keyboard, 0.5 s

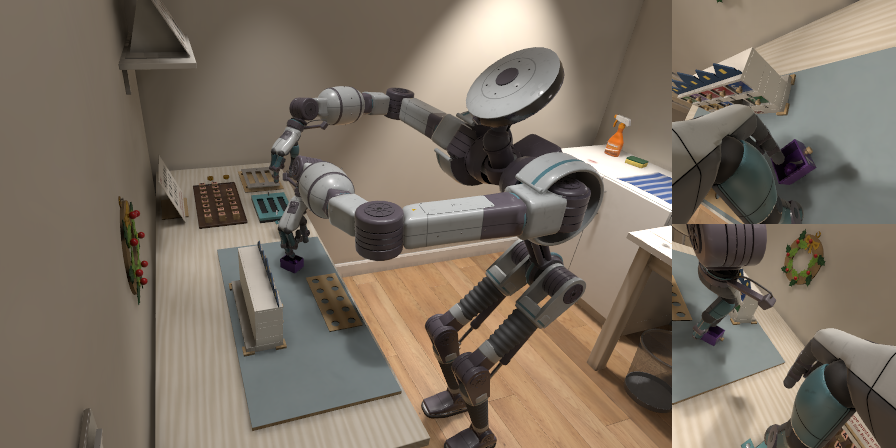R -153 701 1529, -5 100 -6, -60 -8 -80, 36, tips 22 19 153, 21 97 155, 9 55 93. L -81 830 1268, 23 97 9, 49 -20 85, 36, tips 21 -19 153, 21 -97 154, 9 -54 92. Base. Camera 909, 3 51 86, 100 -5 0

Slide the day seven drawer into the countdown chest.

R> x1 L> d8 f10 w4 i2 l1
